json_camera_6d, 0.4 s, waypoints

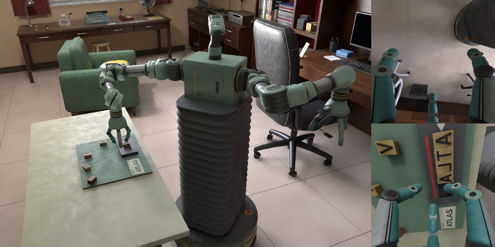R -334 94 1685, 3 88 47, 96 11 -27, 51, tips 0 -34 147, 29 17 147, -29 17 146. L 598 36 1347, 3 88 47, -88 -20 44, 142, tips 0 82 147, 71 -41 147, -71 -41 147. Base. Camera 927, -3 -88 -47
{"right": {"position": [-0.334, 0.094, 1.685], "rotation": [0.295, -0.460, 0.838, 0.955, 0.115, -0.273], "gripper": 0.051, "thumb": [0.000, -0.034, 0.147], "index": [0.029, 0.017, 0.147], "middle": [-0.029, 0.017, 0.146]}, "left": {"position": [0.598, 0.036, 1.347], "rotation": [-0.481, 0.422, -0.768, -0.876, -0.203, 0.437], "gripper": 0.142, "thumb": [0.000, 0.082, 0.147], "index": [0.071, -0.041, 0.147], "middle": [-0.071, -0.041, 0.147]}, "base": [0.000, 0.000, 0.000]}

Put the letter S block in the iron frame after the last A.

{"right": {"position": [-0.421, 0.142, 1.602], "rotation": [0.811, -0.293, 0.506, 0.584, 0.364, -0.725], "gripper": 0.052, "thumb": [0.000, -0.034, 0.147], "index": [0.029, 0.017, 0.147], "middle": [-0.029, 0.016, 0.146]}, "left": {"position": [0.597, 0.037, 1.346], "rotation": [-0.481, 0.423, -0.768, -0.876, -0.203, 0.437], "gripper": 0.142, "thumb": [0.000, 0.082, 0.147], "index": [0.071, -0.041, 0.147], "middle": [-0.071, -0.041, 0.147]}, "base": [0.000, 0.000, 0.000]}
